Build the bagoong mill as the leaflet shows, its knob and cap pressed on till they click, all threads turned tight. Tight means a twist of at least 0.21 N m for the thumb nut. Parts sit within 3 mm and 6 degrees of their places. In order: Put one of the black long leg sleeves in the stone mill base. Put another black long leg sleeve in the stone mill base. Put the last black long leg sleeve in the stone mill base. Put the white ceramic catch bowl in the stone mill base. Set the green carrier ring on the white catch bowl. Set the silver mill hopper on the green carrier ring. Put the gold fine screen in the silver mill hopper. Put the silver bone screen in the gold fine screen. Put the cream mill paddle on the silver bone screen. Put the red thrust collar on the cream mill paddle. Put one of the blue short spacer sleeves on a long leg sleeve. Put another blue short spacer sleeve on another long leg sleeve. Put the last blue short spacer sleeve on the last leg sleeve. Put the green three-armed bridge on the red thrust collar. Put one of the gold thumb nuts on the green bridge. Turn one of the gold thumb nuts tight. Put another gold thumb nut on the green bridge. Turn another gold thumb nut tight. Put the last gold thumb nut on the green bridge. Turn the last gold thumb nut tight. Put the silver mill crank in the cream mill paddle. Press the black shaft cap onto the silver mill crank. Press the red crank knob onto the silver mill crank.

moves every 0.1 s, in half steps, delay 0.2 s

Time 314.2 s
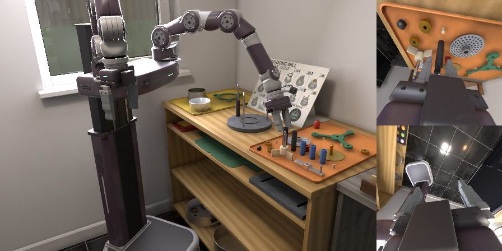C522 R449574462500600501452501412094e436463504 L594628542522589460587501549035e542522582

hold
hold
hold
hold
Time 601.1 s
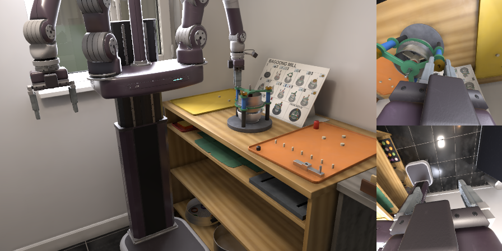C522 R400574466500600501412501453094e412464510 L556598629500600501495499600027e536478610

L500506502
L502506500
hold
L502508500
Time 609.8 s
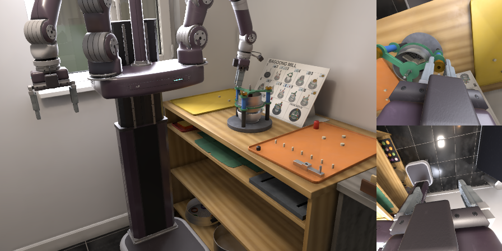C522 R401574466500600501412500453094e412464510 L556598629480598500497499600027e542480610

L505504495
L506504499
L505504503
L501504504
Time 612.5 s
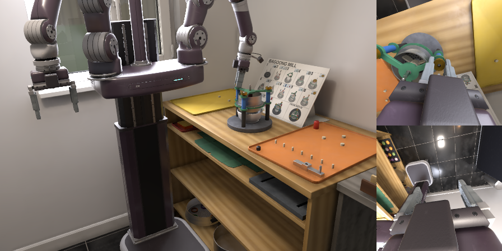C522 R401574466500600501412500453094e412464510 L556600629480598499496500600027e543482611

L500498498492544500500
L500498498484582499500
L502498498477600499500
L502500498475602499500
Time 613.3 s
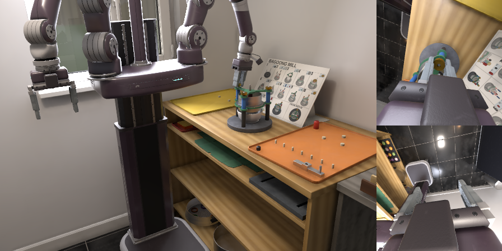C522 R400574466500600501412500453094e412464510 L556600629481598499588518545028e544481611

L502500498478602501500
L502500498480602500500
L502500498480604500500
L502500498480604500500
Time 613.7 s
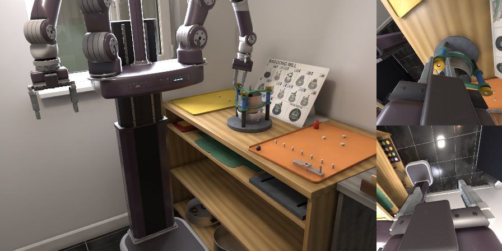C522 R400574466500600501412500453094e412464510 L556600629480598499592519466028e544481611

L502500498479602498500
L502500498477602499500
L502500498477602499500
L502500498479602498500
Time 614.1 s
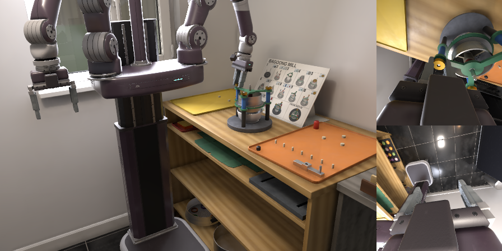C522 R400574466500600501412500453094e412464510 L556600629480598499530505405027e545481612

L502500498479602498500
L502500498477602499500
L502500498477602499500
L501500496478602501500
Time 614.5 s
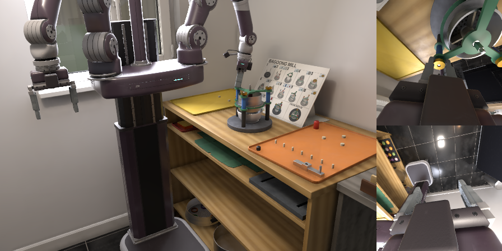C522 R400574466500600501412500453094e412464510 L556600629480598500463492407028e545480612

L499500496478604501500
L500500498478602501500
L500500498478602501500
L500500498478604501500
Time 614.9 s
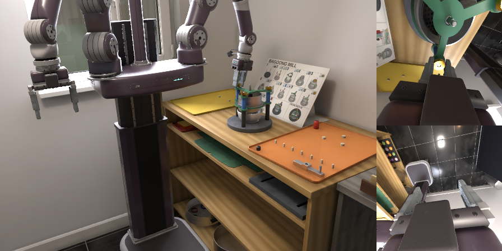C522 R401574466500600501412500453094e412464510 L556600629480598500409482463028e546480612

L500500498478602501500
L500500498480602500500
L500500498479604498500
L500500498479596498500
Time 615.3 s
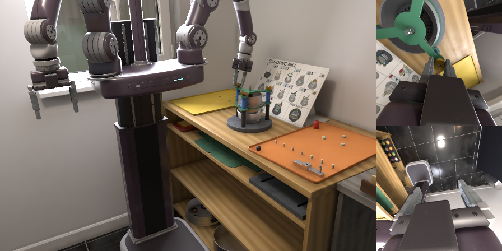C522 R401574466500600501412500453094e412464510 L556600629480598499416483551028e547480613

L500500498487558499500
hold
hold
hold
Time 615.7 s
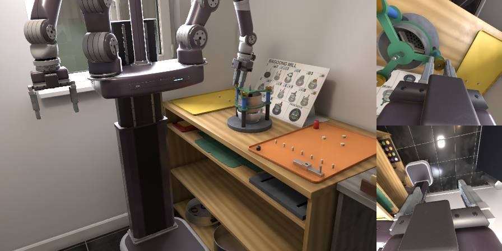C522 R401574466500600501412500453094e412464510 L556600629480598499439488579028e547480613

L500498498500500500510
hold
hold
hold
L500500500504476499500
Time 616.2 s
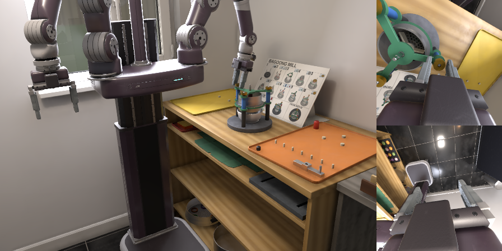C522 R401574466500600501412500453094e412464510 L556600629480598499439488579038e547480613

L500500500513432501500
L500498500519402502500
L500498498523394501500
L498498498523394501500
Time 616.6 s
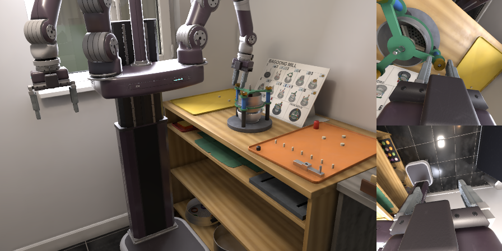C522 R401574466500600501412500453094e412464510 L556600629479598499417483553038e547480613

L498498498522394499500
L500500498522394499500
L500500498521394502500
L500498500521394502500
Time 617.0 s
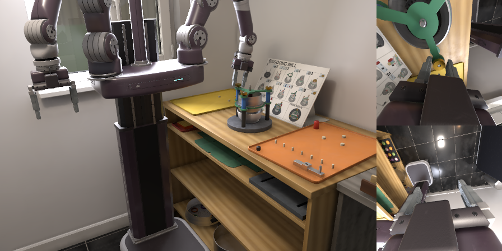C522 R401574466500600501412500453094e412464510 L556600629480598499409481462038e546480612

L500498500521394502500
L500498498521394502500
L500498500522394499500
L498500500522394499500
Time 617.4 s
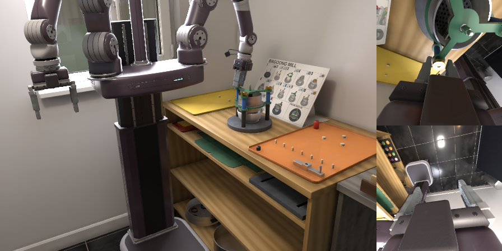C522 R401574466500600501412500453094e412464510 L556600629479598499458490410038e545481612

L498500500521394502500
L500498498521394502500
L502498498521394502500
L500500500520394500500
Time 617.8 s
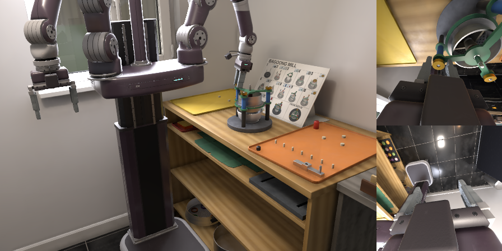C522 R401574466500600501412500453094e412464510 L556600629480598499537507407038e545481612

L498500500522394499500
L500498500523394501500
L500498500521394502500
L500498500520394500500
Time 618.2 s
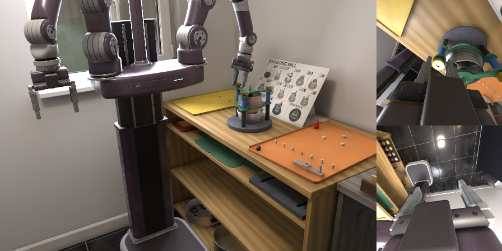C522 R401574466500600501412500453094e412464510 L556600629480598499595520476038e544481611

L500500500522394499500
L498500500523394501500
L498498500521394502500
L500498498520394500500
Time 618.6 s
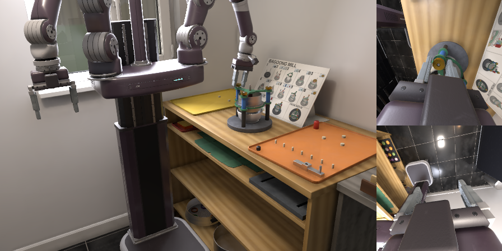C522 R401574466500600501412500453094e412464510 L556600629480598499581517556038e543482611

L500498498522394499500
L498498498516418501500
L500498500508460500500
hold
